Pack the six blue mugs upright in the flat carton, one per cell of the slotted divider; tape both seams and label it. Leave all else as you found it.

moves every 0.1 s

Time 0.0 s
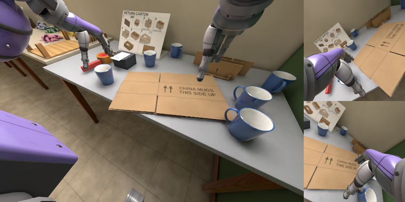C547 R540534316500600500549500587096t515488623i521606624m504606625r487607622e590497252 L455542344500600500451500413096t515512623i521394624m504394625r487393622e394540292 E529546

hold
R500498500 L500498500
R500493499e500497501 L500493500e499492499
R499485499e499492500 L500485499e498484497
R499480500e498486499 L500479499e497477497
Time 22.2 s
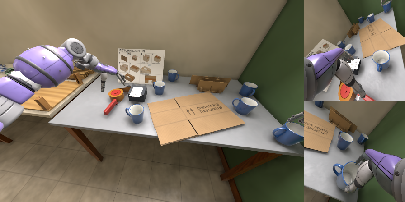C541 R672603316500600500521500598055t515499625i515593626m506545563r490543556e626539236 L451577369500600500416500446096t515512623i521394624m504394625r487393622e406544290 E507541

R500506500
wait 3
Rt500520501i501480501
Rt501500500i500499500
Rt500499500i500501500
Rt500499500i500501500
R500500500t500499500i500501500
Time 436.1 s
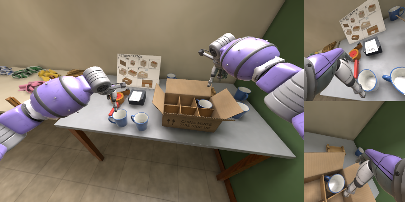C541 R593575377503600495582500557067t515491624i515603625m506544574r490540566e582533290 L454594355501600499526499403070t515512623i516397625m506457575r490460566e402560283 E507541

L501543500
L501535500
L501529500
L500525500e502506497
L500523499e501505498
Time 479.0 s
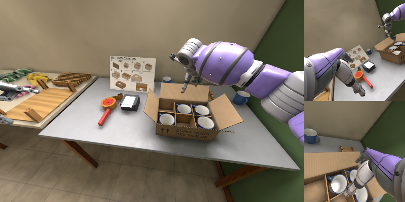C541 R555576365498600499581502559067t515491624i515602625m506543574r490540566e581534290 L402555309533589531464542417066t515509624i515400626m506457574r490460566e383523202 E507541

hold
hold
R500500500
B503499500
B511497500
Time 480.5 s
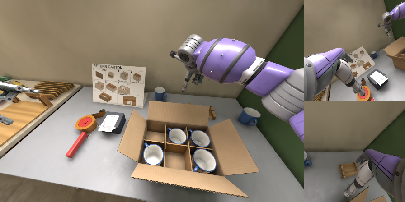C541 R555575365498600499581502559067t515491624i515602625m506543574r490540566e581533290 L402555309532589531464542416066t515509624i515400626m506457574r490460566e383523201 E507541

B534490500
B521494500
B509497500
hold
hold
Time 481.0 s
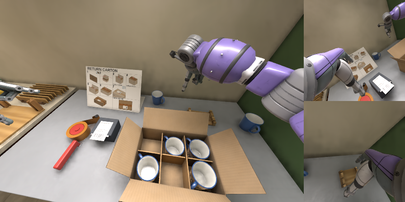C541 R555575365498600499581502559067t515491624i515602625m506543574r490540566e581533290 L402555309532589531464542417066t515509624i515400626m506457574r490460566e383523202 E507541

hold
hold
hold
hold
hold
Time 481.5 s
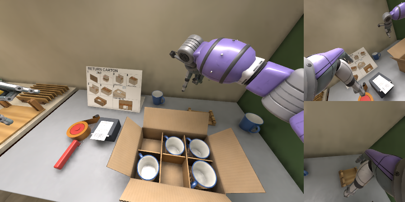C541 R555574365498600499581502559067t515491624i515602625m506543574r490540566e581533290 L402555309533589531464542417066t515509624i515400626m506457574r490460566e383523202 E507541

R521503496499500499500t500497499i500503499
R542506493497500497500
R553507491496500497500
R551507490497500497500
R550507490497500497500t500499500e526499484
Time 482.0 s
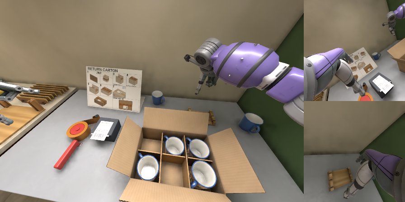C541 R575577361502600495581501559071t515488623i515605624m506543574r490540566e592535284 L402555309533589531464542417066t515509624i515400626m506457574r490460566e382523202 E507541

R550507491496500497500
R550506491497500497500
R551507491497500497500
R552507490497501497500
R550507491497501497500e515499486
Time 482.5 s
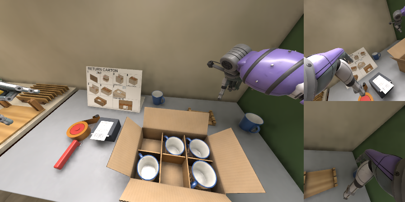C541 R603581356507599488581501559072t515487623i515605624m506543574r490540566e604536275 L402555309533589531464542417066t515509624i515400626m506457574r490460566e383523202 E507541

R550507491497500497500e514498486
R551506491497500497500
R550507491498500498500
R550507491498500498500
R552507490498500497500
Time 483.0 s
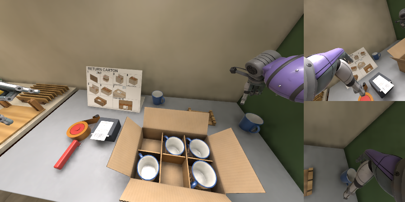C541 R630584351511598483581501558072t515487623i515605624m506543574r490540566e610536269 L402555309533589531464542417066t515509624i515400626m506457574r490460566e383523202 E507541

R550507490498500497500
R549507491498500498500
R547506491498500498500e500499501
R530504494
R510500499500500499500
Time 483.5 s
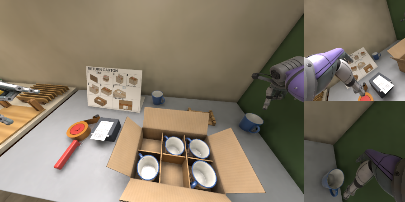C541 R654588346515597479581500558072t515487623i515605624m506543574r490540566e611537267 L402555309532589531464542417066t515509624i515400626m506457574r490460566e382523202 E507541

R500500501
hold
R499503500
R499520499
R499538499
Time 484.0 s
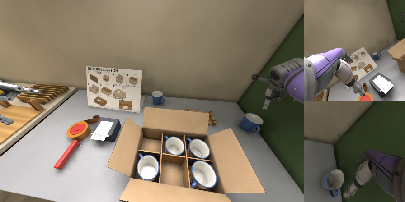C541 R654591346515597479581500558072t515487623i515605624m506543574r490540566e611538268 L402555309533589531464542417066t515509624i515400626m506457574r490460566e383523202 E507541

R499547499
R499543499500499500500
R499536499
R500528500
R500524500
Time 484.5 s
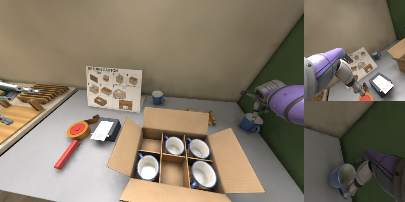C541 R653612346515597479581500559072t515487623i515605624m506543574r490540566e607548270 L402555309532589531464542417066t515509624i515400626m506457574r490460566e383523202 E507541

R500522500
R500514500
hold
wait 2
Rt500505501i500495501
Rt500511502i500490502
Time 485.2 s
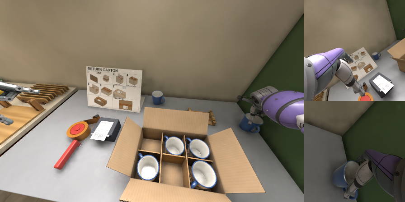C541 R653618345515597479581500559070t515489623i515604624m506543574r490540566e605551271 L402555309533589531464542417066t515509624i515400626m506457574r490460566e383523202 E507541

Rt500513501i500488501
Rt500506501i500496501
Rt500514502i500485502m500500498r500500498
Rt501528501i501470501m500500497r500500497
Rt502539498i502460497m500500497r500500497
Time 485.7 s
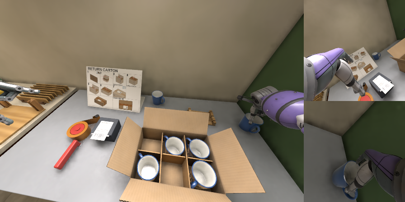C541 R653618346515597479581500559055t515499625i515594626m506543573r490540564e605551271 L402555309533589531464542417066t515509624i515400626m506457574r490460566e383523202 E507541

Rm500500497r500500497
Rm500500497r500500497
Rt501539498m500500497r500500497
Rm500500497r500500497
hold
Rm500500497r500501497
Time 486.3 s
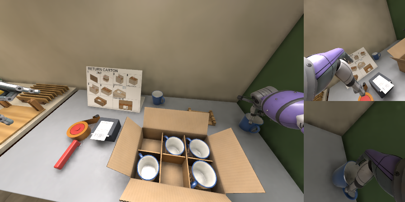C541 R653618345515597479581500559054t515499625i515593626m506543567r490540559e605551271 L402555309533589531464542417066t515509624i515400626m506457574r490460566e383523202 E507541

hold
Rm500500497
Rm500501498r500501499
hold
R497495499
R491486498m500501499r500501499e511489492
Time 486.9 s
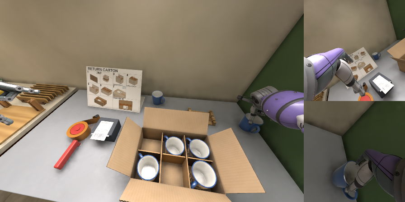C541 R653617345515597479581500559055t515499625i515593626m506544563r490542556e606551270 L402555309532589531464542417066t515509624i515400626m506457574r490460566e383523202 E507541

R485480496500497500500
R480482492500492500500
R476487488500487500500
R474491485500484500500
R478494485499482500500
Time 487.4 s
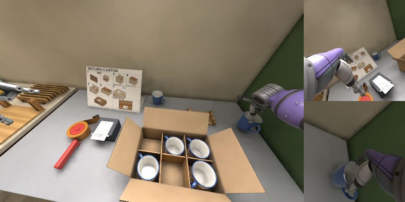C541 R642610341519597483569499572055t515499625i515593626m506545562r490543555e617545257 L402555309533589531464542417066t515509624i515400626m506457574r490460566e383523202 E507541

R484498486499481501500
R488500487500481501500
R490500488500481501500
R491499489500481501500
R490500488500482501500
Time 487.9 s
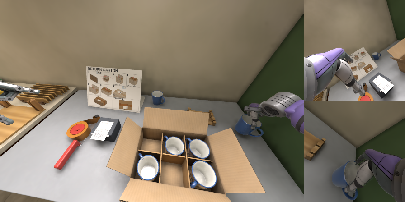C541 R635609334524597490540500592055t515499625i515593626m506545562r490543555e623543244 L402555309533589531464542417066t515509624i515400626m506457574r490460566e383523202 E507541

R490500488500482500500
R491500488500482500500
R491500489500482500500
R491500488500481500500t500539497
R491500488500482501500
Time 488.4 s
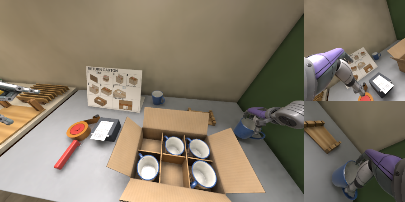C541 R630610328526596499507499600055t515499625i515593626m506545562r490543555e626541234 L402555309533589531464542417066t515509624i515400626m506457574r490460566e383523202 E507541

R491500488499482501500
R491500488499481500500
R490500488500481500500
R491500487500481500500
R491500488500482500500
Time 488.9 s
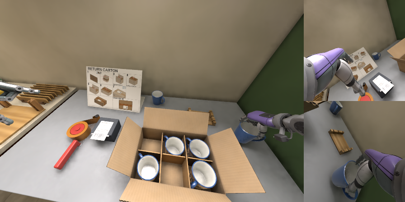C541 R626610323525596507476500597055t514499625i515593626m506545562r490543555e628539226 L402555309533589531464542417066t515509624i515400626m506457574r490460566e383523202 E507541

R492503490500484501500
R494509492500487501500
R497514496500492500500
R498518498
R499515500
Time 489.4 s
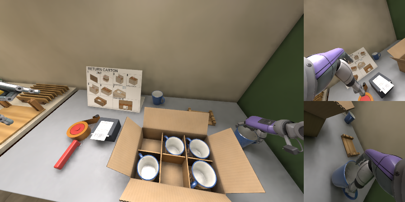C541 R623614319523597513454499589055t514499625i515593626m506545562r490543555e628540225 L402555309533589531464542417066t515509624i515400626m506457574r490460566e383523202 E507541

hold
hold
R500499499
hold
R500500500t500519501i501481501
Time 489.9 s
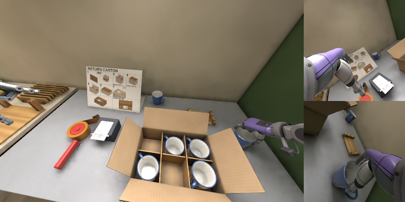C541 R622618319523597512454499589055t514499625i515593626m506545562r490543555e628540225 L402555309532589531464542417066t515509624i515400626m506457574r490460566e383523202 E507541

Rt501500500i500499500
Rt500499500i500501500
Rt500499500i500501500
Rt499499500i500501500
Rt500498500i500502500
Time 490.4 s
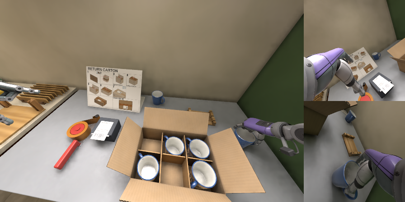C541 R622618319523597512454499589060t514496625i515596626m506545562r490543555e628540225 L402555309533589531464542417066t515509624i515400626m506457574r490460566e383523202 E507541

Rt500492499i500508499m500499504r500499504
Ri500508498m500498507r500499505
Rm500498507r500499506
Rm500500506r500499506
Rt501499500m500500505r500499505
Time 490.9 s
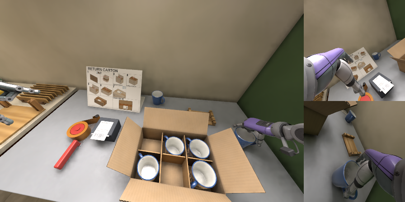C541 R623618319523597512454499589070t514489623i515605624m506543570r490541561e628540225 L402555309533589531464542417066t515509624i515400626m506457574r490460566e383523202 E507541

Rr500499504
hold
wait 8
Rm500500501
R500490500
R500471500
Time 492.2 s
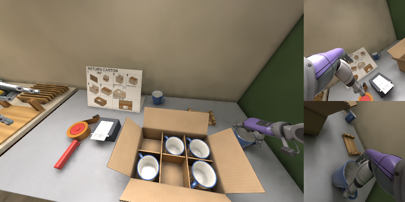C541 R622617319523597512454500589071t515488623i515605624m506543574r490540566e628540225 L402555309533589531464542417066t515509624i515400626m506457574r490460566e383523202 E507541

R500457500
R500454500
R500453500
R500453500
R501464500
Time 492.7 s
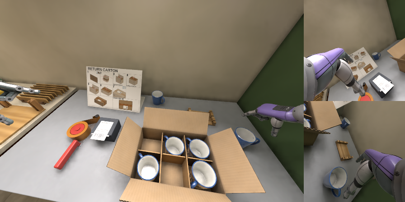C541 R623592319523596513454499589071t515488623i515605624m506543575r490540566e628535219 L402555309533589531464542417066t515509624i515400626m506457574r490460566e383523202 E507541

R500482500
hold
hold
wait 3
R500501500
hold
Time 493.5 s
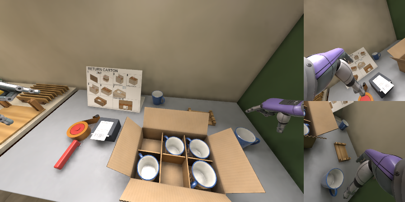C541 R623588319523597512454499589071t515488623i515605624m506543575r490540566e628534219 L402555309533589531464542417066t515509624i515400626m506457574r490460566e383523202 E507541

hold
hold
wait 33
R500500501499507502500
R500500502499514504500
R500500501499516505500
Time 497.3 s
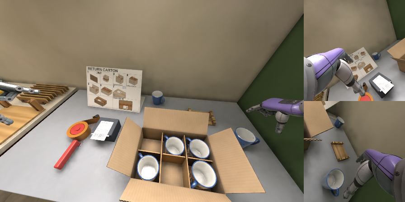C541 R623588319521597508466499594071t515488623i515605624m506543575r490540566e628534220 L402555309533589531464542417066t515509624i515400626m506457574r490460566e383523202 E507541

R501500501499516505500
R501500501499516505500
R500500501499517505500
R500500501499516505500
R501500501499516505500
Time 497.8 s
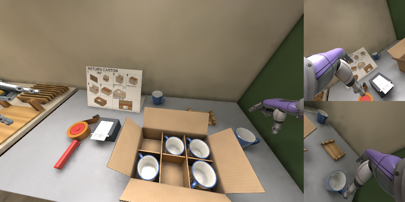C541 R623588319512599501496499600071t515488623i515605624m506543575r490540566e628535221 L402555309532589531464542417066t515509624i515400626m506457574r490460566e383523202 E507541

R501500501500516505500
R501500501501516504500
R501500500501516504500
R501500500500517505500
R500500501500517505500
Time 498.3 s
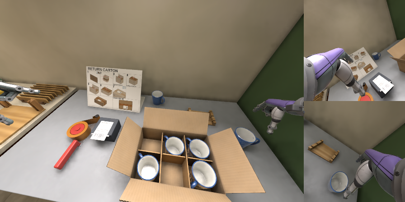C541 R623588319504600499527500596071t515488623i515605624m506543575r490540566e628535222 L402555309533589531464542417066t515509624i515400626m506457574r490460566e383523202 E507541

R500500501501515505500
R500500500501509503500
hold
hold
hold
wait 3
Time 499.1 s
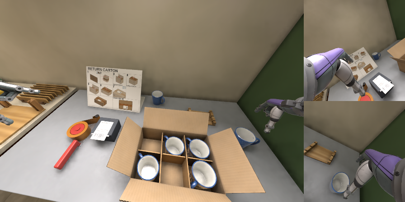C541 R623588320500600500537500593071t515488623i515605624m506543575r490540566e628535223 L402555309533589531464542417066t515509624i515400626m506457574r490460566e383523202 E507541

R500520500
R500540501
R500548500500499500500
R500543500
R500536500
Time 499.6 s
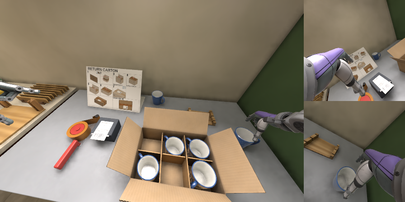C541 R623608320500600500536500593071t515488623i515605624m506543575r490540566e628539225 L402555309532589531464542417066t515509624i515400626m506457574r490460566e383523202 E507541

R500527500500500500500
R500524500
R500522500e499503506
R500514499
R500504500
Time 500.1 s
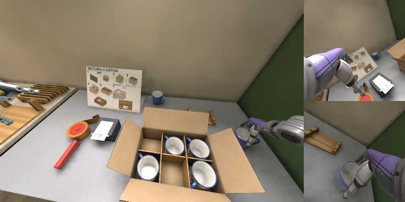C541 R623618320500600500537500593071t515488623i515605624m506543575r490540566e627542228 L402555309532589531464542417066t515509624i515400626m506457574r490460566e383523202 E507541

hold
R500500500
hold
Rt499503501i500491502
Rt499509501i500485501
Rt500511501i500486501
Rt500512500i500495500
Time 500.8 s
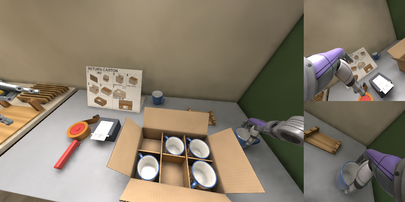C541 R623618320500600500537500593058t515495624i515593625m506543575r490540566e627542228 L402555309533589531464542417066t515509624i515400626m506457574r490460566e383523202 E507541

Rt501508502i501491501m500500499r500500499
Rt500521503i501476501m500500497r500500497
Rt501536501i503461497
Rt501539499i503461495m500500497r500500497
Rt501540499i503461495m500500497r500500497
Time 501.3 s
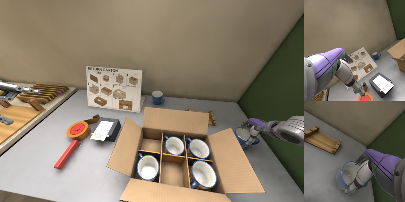C541 R623618320500600500537500593055t515497625i515591626m506543571r490540563e627542228 L402555309533589531464542417066t515509624i515400626m506457574r490460566e383523202 E507541

Rm500500497
Rm500500497r500500497
Rm500500497
Rm500500497r500501497
hold
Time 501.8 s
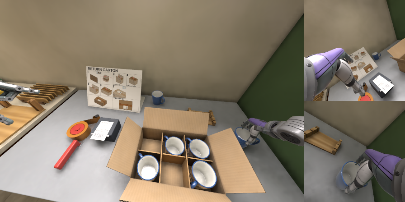C541 R623618320500600500537500593055t515498625i515591626m506543567r490541559e627542228 L402555309533589531464542417066t515509624i515400626m506457574r490460566e383523202 E507541

Rm500500497r500501498
hold
hold
R500487500m500501499r500501499
R500472500
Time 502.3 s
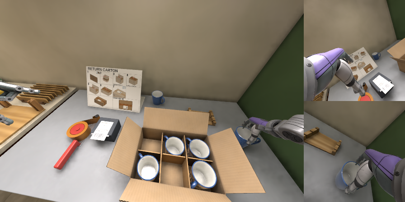C541 R623615320500600500537500593055t515498625i515591626m506544563r490542556e627541227 L402555309532589531464542417066t515509624i515400626m506457574r490460566e383523202 E507541

R500457501
R500448500
R499446500
R497445500500499500500
R493447500500498500500
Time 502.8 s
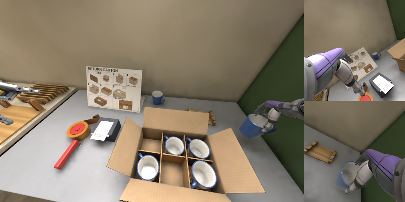C541 R622588320500600500536500593055t514498625i515591626m506544563r490543556e628536223 L402555309533589531464542417066t515509624i515400626m506457574r490460566e383523202 E507541

R487450499500497500500t503539499m500501500r500501500
R478455498500494500500
R469463498499492500500
R461471498499489500500
R454476497500487500500
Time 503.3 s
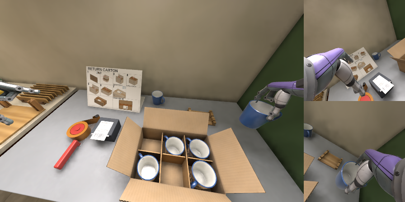C541 R607567319501600500522500598056t515498625i515591626m506545563r490543556e628533225 L402555309532589531464542417066t515509624i515400626m506457574r490460566e383523202 E507541

R451480497500487500500e499495514
R450481497500487501500
R450487497500486501500
R449495496499485500500
R447499496499485500500
